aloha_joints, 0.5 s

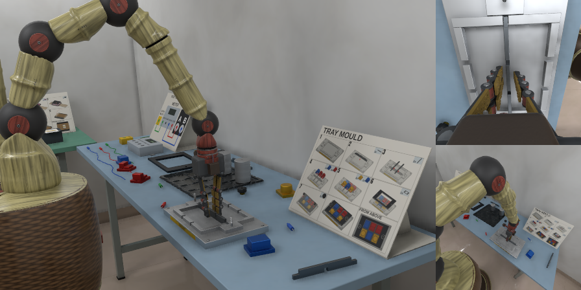R joints 8 21 37 96 2 26 75, 543 -66 843, 0 2 -100, -100 -9 -1, 22. Torso joints 252. Base. Camera 77 -1374 1376, 35 91 -23, 93 -37 -7
[0.140, 0.367, 0.642, 1.675, 0.040, 0.451, 1.305, 0.17, 0.252, 0.000, 0.000, 0.000]

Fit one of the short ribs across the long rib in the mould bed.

[0.187, 0.275, 0.579, 1.695, 0.030, 0.586, 1.224, 0.23, 0.252, 0.000, 0.000, 0.000]
